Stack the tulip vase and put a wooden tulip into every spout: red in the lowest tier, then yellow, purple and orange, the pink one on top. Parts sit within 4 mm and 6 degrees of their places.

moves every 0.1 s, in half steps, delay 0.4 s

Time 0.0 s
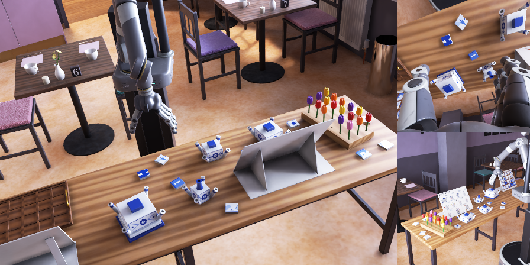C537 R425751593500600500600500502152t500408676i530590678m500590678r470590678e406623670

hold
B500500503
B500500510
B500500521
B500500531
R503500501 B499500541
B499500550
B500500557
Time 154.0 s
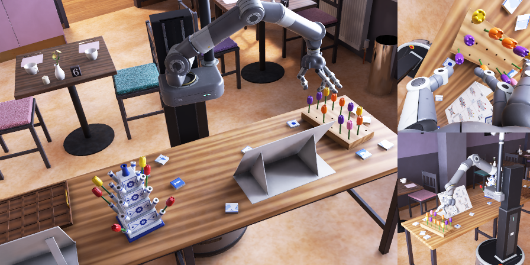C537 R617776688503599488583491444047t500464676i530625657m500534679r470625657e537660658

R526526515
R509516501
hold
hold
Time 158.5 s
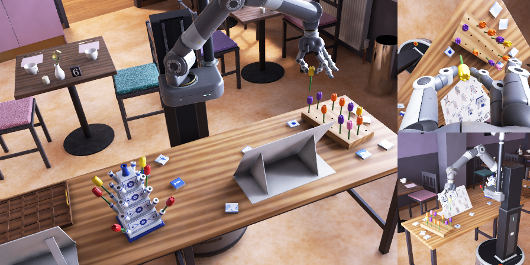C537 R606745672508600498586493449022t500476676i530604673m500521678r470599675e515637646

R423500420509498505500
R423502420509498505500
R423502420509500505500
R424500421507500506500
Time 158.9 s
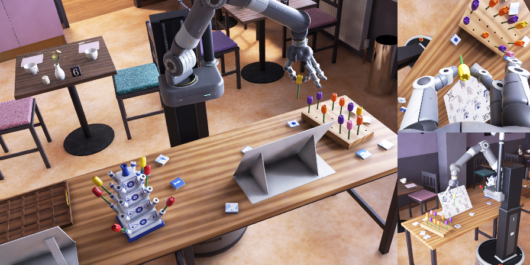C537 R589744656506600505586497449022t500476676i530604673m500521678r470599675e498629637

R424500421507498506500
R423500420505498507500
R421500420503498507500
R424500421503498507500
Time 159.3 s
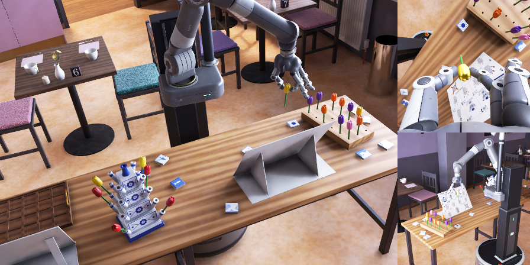C537 R572745638504599512586503449022t500476676i530604673m500521678r470599675e485624634

R424500421502498510500
R423500420502500510500
R424500421500500511500
R424500421498498512500
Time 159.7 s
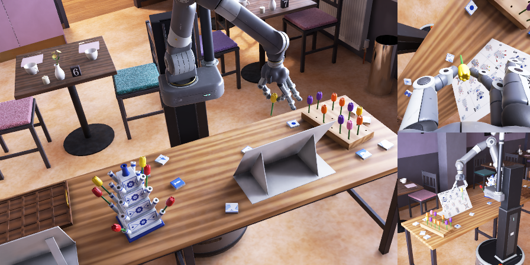C537 R557745623501599515587507451022t500476676i530604673m500521678r470599675e475622633

R425500421498498512500
R425500421498498512500
R425500421496498512500
R424500421495498513500e484508477
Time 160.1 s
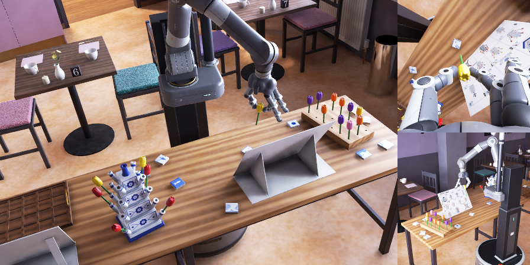C537 R537745604494598517586514452022t500476676i530604673m500521678r470599675e469622631

R424500423495498513500
R424502421495498513500
R425502421495500513500
R426502423494500511500
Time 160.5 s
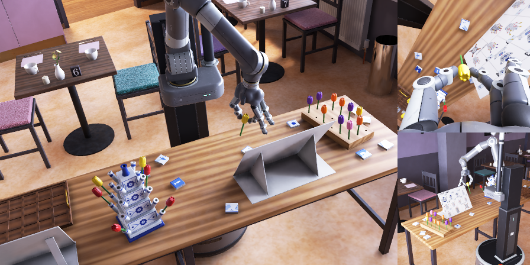C537 R520744586486598516586520453022t500476676i530604673m500521678r470599675e466623627

R424502421494498511500
R423502424495498513500
R424504423493500514500
R424504423494500511500
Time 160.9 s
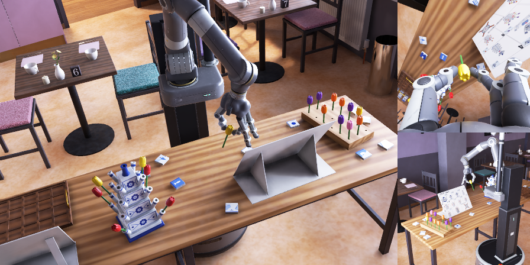C537 R503745569478597513584526453022t500476676i530604673m500521678r470599675e463625622

R424504421494498511500
R422508422494498511500
R423510424496500510500
R421512427498500510500
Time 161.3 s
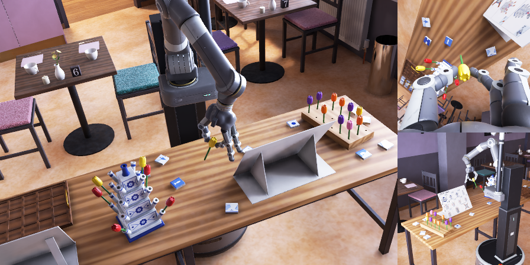C537 R486745552469595510582531452022t500476676i530604673m500521678r470599675e461628615

R420516429497500508500e479530459
R419524432496500506500
R423530441
R441536464497498503500
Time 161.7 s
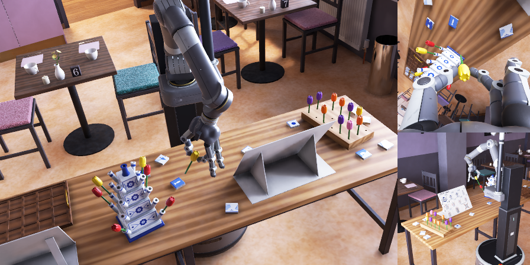C537 R469747535462592507579536451022t500476676i530604673m500521678r470599675e458633607

R461536486i500504497m500486496
R484522498
R496508502
hold
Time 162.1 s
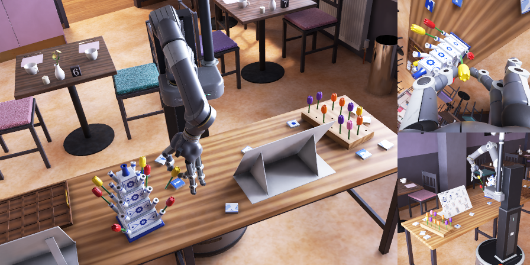C537 R451751521459591507578539451022t500476676i530604673m500521678r470599675e453641598

hold
R494508500498498496500
R488520503497498497500
R483526505
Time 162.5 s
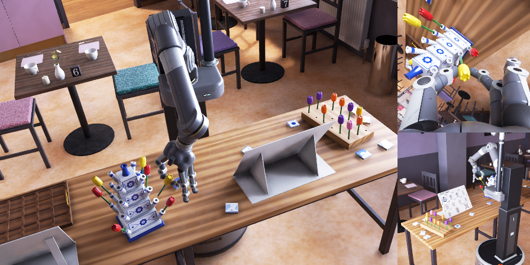C537 R445757519458590506578540451022t500476676i530602674m500521678r470599675e452643596

R484528504499500498500
R483534505
R479538507
R478536505
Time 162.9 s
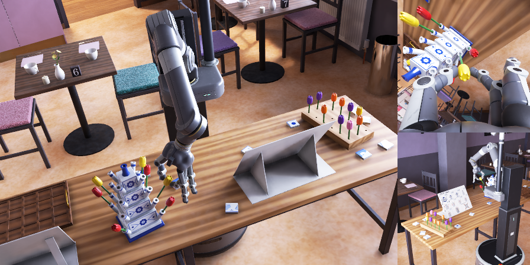C537 R444759519459591504578538451022t500476676i530601674m500521678r470599675e451643596

R482530503
R491516504
hold
R500500500
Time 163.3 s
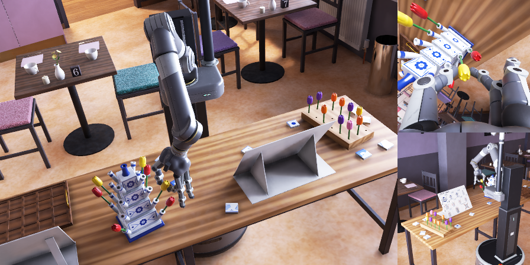C537 R440766520459591504579537451022t500476676i530601674m500521678r470599675e449645595

R500500500
Rt500507497i500505497m500489496
R500500500t500503499i500502499m500496499
R500502500t500499500i500501500m500501500
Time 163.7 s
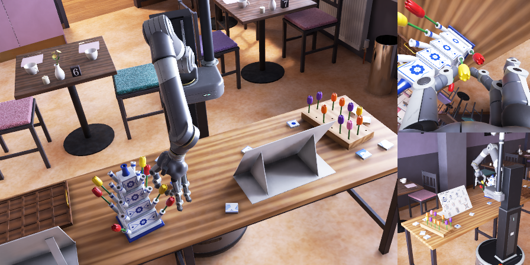C537 R438770521459591504579537451022t500476676i530601674m500521678r470599675e448646593

Rt500498500i500499500m500502500
Rt500497500m500503500
R500498500t500495500m500504500
R504492500t500489500i500510494m500510500r500512492
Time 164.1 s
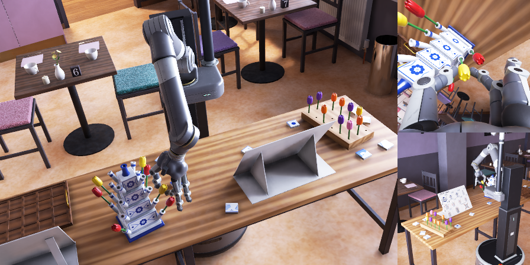C537 R438770521459591504579537451023t500476676i530602674m500521678r470599675e448646593

R514474496t500491500i500516489r500519488
R526456494t500494500r500519487
R535446496500498500500i500511492r500514489
R545444503499496498500i500510492
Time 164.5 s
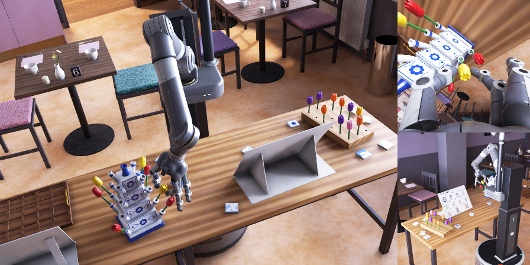C537 R438770521459591504579537451029t500472676i530601674m500525678r470599675e448646593

R564450519497494497500i500508494r500503497e513470531
R583460537497492497500
R590472549498490494500i500502498
R585478547498490494500r500505496
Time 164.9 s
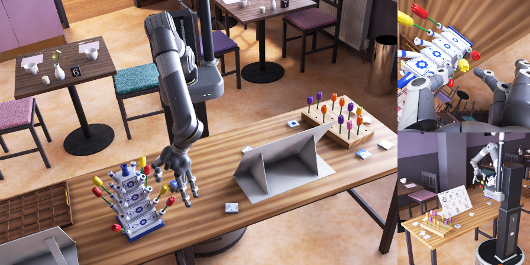C537 R443762520460591503579537451046t500464676i530617664m500534678r470617664e450643596

R552488530498494496500i500502498r500506495
Ri500503497
Rr500505496
Ri500504496r500505496
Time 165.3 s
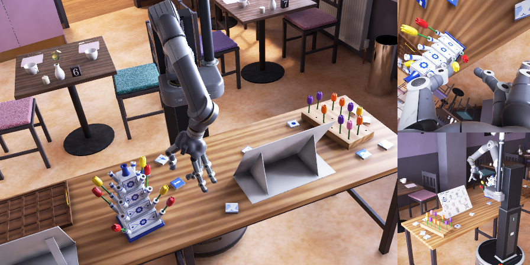C537 R460753527462593498583533456046t500464676i530623659m500534678r470615665e454636604

R508498503r500505496
R541494524498494496500r500505495
R575490544497490493500
R590488555495488493500
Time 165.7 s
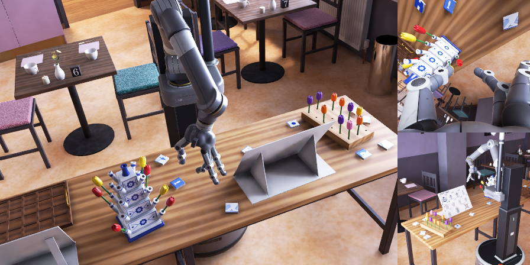C537 R466752530464593497585532458047t500464676i530622660m500534678r470618663e456633607

R591490557494488492500r500505496
R589494558496488491500
R589496558496486491500
R589498558496486491500r500501499e513488525
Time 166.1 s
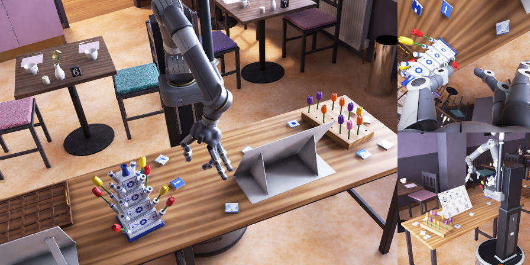C537 R475751535467594494587529461047t500464676i530622659m500534678r470621660e458631611

R591500557496486491500e511490521
R589502556495486489500
R589504558495486489500
R589504558494486492500
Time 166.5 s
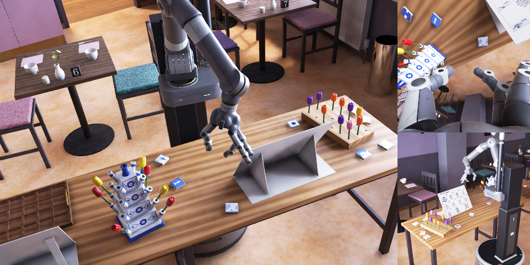C537 R495749548473595487592522469047t500464676i530622659m500534678r470625657e462626619

R588506559494486492500
R588506559494486490500
R588508559495486489500
R588510559496486491500
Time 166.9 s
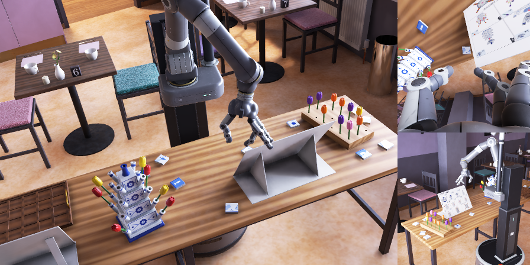C537 R515750560482596481597514478047t500464676i530622659m500534678r470625657e466624623

R589512558494486492500
R589512558494484492500
R588514559494484492500
R588516559494486492500e544516492
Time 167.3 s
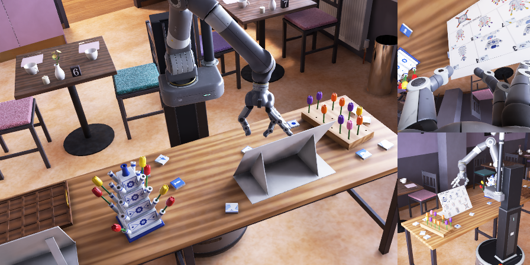C537 R535751573490596475599507488047t500464676i530622659m500534678r470625657e472624626

R588516559493486494500e548520491
R588516559493484494500
R588518559493484494500
R588518559495486493500
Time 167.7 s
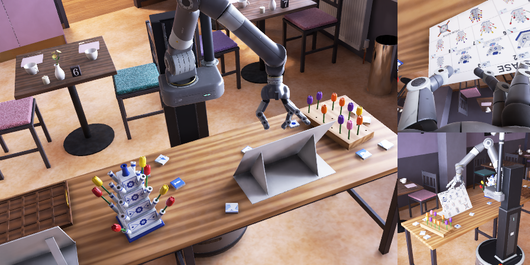C537 R555754586498595470600501499047t500464676i530622659m500534678r470625657e481626626

R587520557495486493500
R585520558493484494500
R586520559493484494500
R588520559493486494500
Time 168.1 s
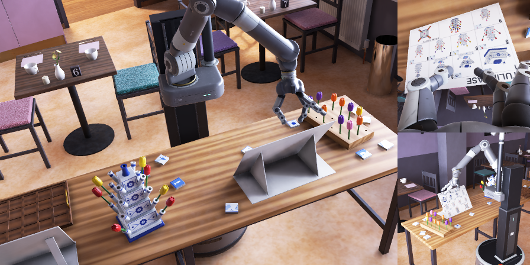C537 R575758599506594465599498510047t500464676i530622659m500534678r470625657e493632625

R586522555493486494500
R586522555495486493500
R587522557496486495500e560548518
R587524557494486496500e559552523
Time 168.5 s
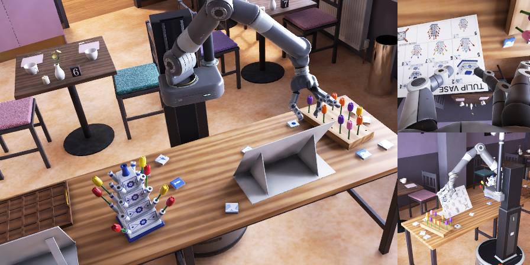C537 R594762611513592463598495521047t500464676i530622659m500534678r470625657e507639627

R587524557494484496500
R586524555496486495500
R586522555495486493500
R586524555495486493500
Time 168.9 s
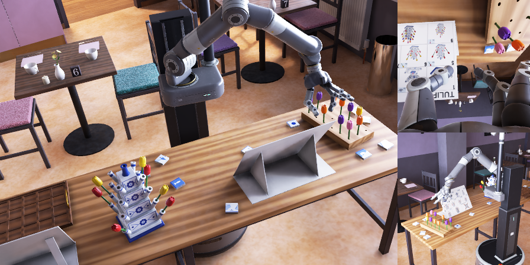C537 R614767624519590461595493531047t500464676i530622659m500534678r470625657e522649631

R589524556495486493500
R588524554495488493500
R585524553496488495500
R583526552496488495500
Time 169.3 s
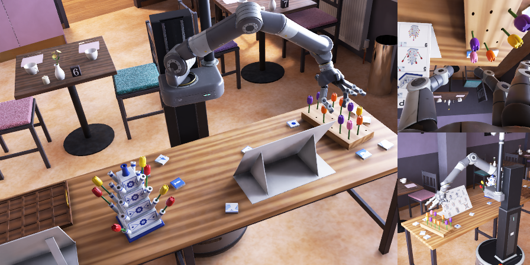C537 R633773636525588460591492540047t500464676i530622659m500534678r470625657e534661639

R576526546497490493500
R549526529498492494500
R524524511
R510514502
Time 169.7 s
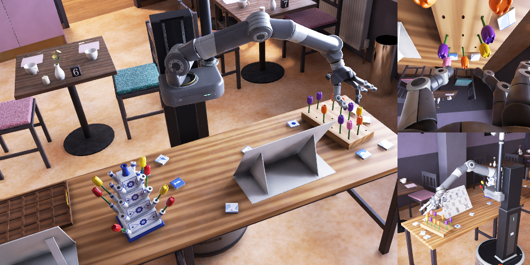C537 R652778649531586459587492549047t500464676i530622659m500534678r470625657e545677651

hold
hold
hold
hold
